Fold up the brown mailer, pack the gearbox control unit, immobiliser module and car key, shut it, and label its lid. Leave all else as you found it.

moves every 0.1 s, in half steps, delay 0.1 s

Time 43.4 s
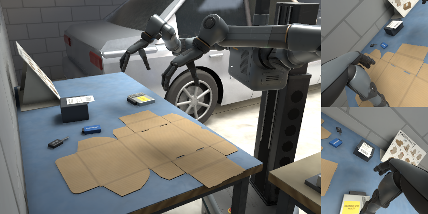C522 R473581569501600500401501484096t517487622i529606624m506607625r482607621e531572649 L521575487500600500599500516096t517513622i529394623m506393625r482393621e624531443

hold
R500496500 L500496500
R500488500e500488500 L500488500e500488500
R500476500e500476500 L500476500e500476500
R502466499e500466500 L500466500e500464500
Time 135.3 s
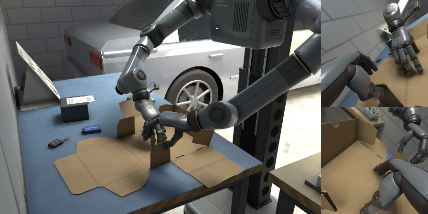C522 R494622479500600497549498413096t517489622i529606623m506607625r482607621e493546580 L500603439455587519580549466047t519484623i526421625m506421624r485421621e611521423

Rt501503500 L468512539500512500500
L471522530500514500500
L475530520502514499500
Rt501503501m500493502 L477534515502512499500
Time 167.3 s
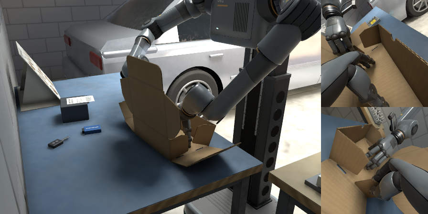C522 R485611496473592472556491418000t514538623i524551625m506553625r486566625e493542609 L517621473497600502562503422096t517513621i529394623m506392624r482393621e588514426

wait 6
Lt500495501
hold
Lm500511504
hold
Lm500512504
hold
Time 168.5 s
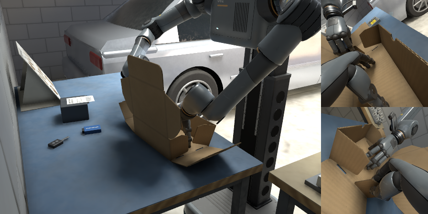C522 R485611496473592472556491417000t515538623i524551625m506552625r486566625e493542609 L517621473497600502562504422096t517513621i529394623m506393625r482393621e588514426

hold
hold
Lm500511502
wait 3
L502490493
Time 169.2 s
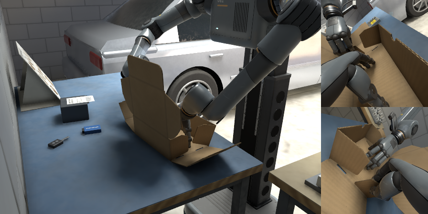C522 R485612496473592472556491417000t515538623i524551625m506553625r486566625e493542609 L517621473497600502562503422096t517513621i529394623m506393624r482393621e588514426

L497446490
L485410492t500500501m500503501
L491402492t500503500m500493498
L506420473499500498500t500504500m500491498
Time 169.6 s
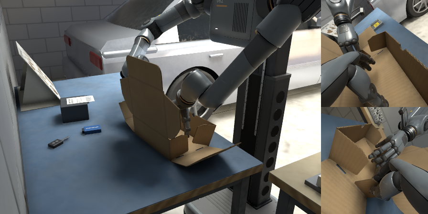C522 R485611496473592472556491417000t515538623i524551625m506553625r486566625e493542610 L515608472499600500563501422095t517510622i529394623m506402627r482393621e587503425

L524444449m500493498
L539472428
L548492416502498499500
L553500415
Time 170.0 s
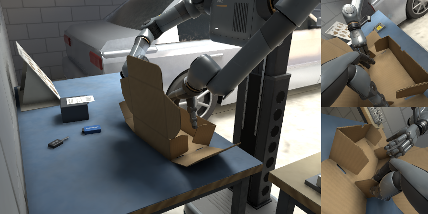C522 R485611496473592472556491417000t515538623i524551625m506553625r486566625e493542610 L521598460500600500563500422096t517513622i529394623m506393625r482393621e596492424

L553500415e569514494
Re508512500 L552502415e566518497
L553504413e554512500
L553502413502500499500e539500503
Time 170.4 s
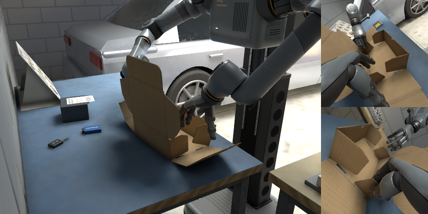C522 R485612496473592472556491418000t515538623i524551625m506553625r486566625e493542610 L533597441500600501564501423096t517513622i529394623m506393625r482393621e611494422

L551500413e530498503
L549498414
L552500415500498500500
L553502415
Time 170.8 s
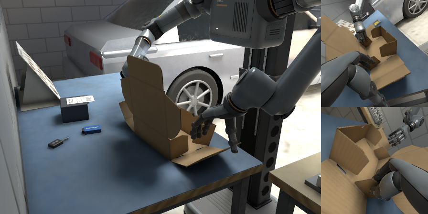C522 R485612496473592472556491418000t515538623i524551625m506553625r486566625e494543610 L544597422499600502564502423096t517513622i529394623m506393625r482393621e619494423

L552504417
L544516426
L536532441
R500512500507498504500 L521552466
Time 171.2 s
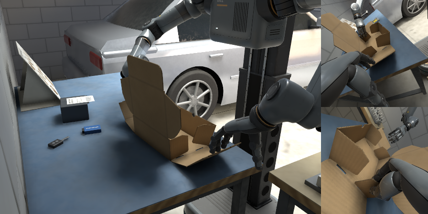C522 R485612496473592472556491417000t515538623i524551625m506553625r486566625e494543610 L554599404499600502564502423096t517513622i529394623m506393625r482393621e621497423

R502512499515498508500 L505564490
R502510499517500509500 L490556514
R500510500515502508500 L478536530500500500500
R499510502510500505500 L470514538502498501500
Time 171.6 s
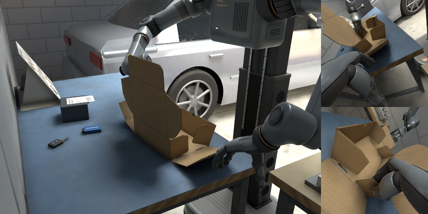C522 R486612496468593480556502417000t515538623i524552625m506552624r486566625e490539606 L555611404499600502564502423096t517513622i529394623m506393625r482393621e617504422

L468500545505498503500e494494500
R497512505504500499500 L468490545506500505500e494490500
L467486543506500505500
L467486543506500505500
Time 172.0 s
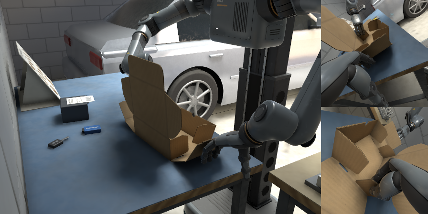C522 R485612496466593482556505418000t515538623i524552625m506552624r486566625e489537605 L548610413497600506564506424096t517513622i529394623m506393625r482393621e615504422

L467484543506500506500m500499500
L469476541
L470470538503500503500
L469470541505500503500
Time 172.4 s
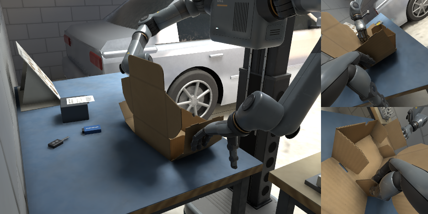C522 R486612496466593482556505418000t515538623i524552625m506552624r486566625e489537605 L542606423494599509564511424096t517513622i529394623m506394625r482393621e616502422

L467476543505500503500
L467484543506500505500
L469492543506500506500
L471498540506500505500
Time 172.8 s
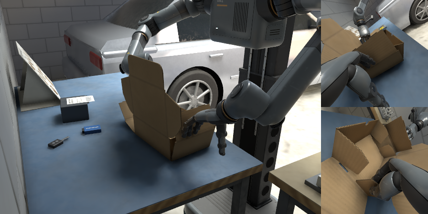C522 R485612496466593482556505418000t515538623i524552625m506552624r486566625e489537605 L535601432491599513564516425096t517513622i529396624m506393625r482393621e616501422

L474502537503500503500i500498499
L478504532502500501500i500497499
Re497496497 L482506524m500499500
R503514503497500505500 L490506516504496499500i500497499
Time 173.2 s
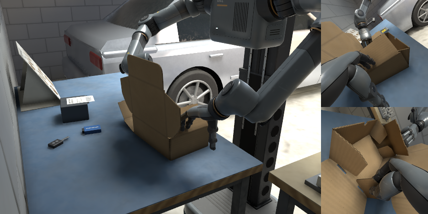C522 R485612496466592482556505417000t516537623i524552625m506550624r486566625e489537605 L531601440489598515564519425096t517513622i529396624m506396625r482393621e614502422

R506520505491500513500r499507500 L499508511508488498500m500495499
R507524508490500516500 L513510515514474498500i500500499m500493499
R507526508491500513500r499507500 L523512522520464498500i500501500m500491499
R504520505494500508500r499508500 L535516531525454499500i500502501m500492499
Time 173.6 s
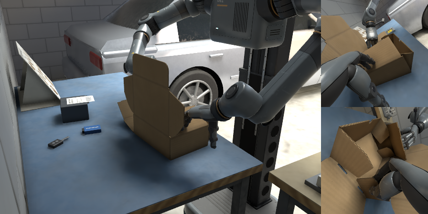C522 R486613496459588477556505417000t516537623i524552625m506550624r485571625e489536607 L531602442487597520571524434096t517513622i529395623m506397625r482393621e616503422

Ri499491496r499508500 L544518541530448501500i500501501m500493499e574512515
Rt504518493r499508500 L547520544531448505500i500499500
L543518543528450508500i500498500
L541518544526452511500m500501501
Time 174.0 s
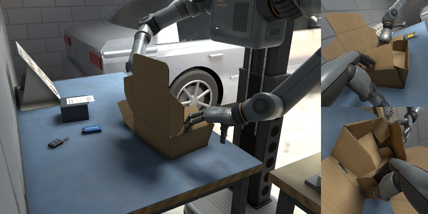C522 R486613496455585474555504417000t515537623i524553625m506550624r484582625e490537608 L540604451472589536589538475096t517513622i529395623m506388623r482393621e632506425

L537518545523452514500m500502501
L524514530514466510500m500504501
hold
Li500503501m500503500
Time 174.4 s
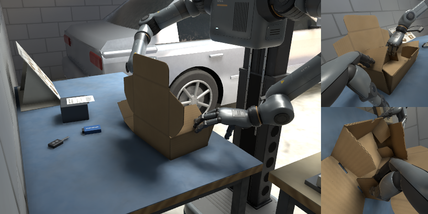C522 R486613496455585474555504417000t515537623i524553625m506550624r484583625e490537608 L546606458454581537588547507096t517513622i529392623m506391625r482393621e642511429

hold
Li500504501
hold
hold
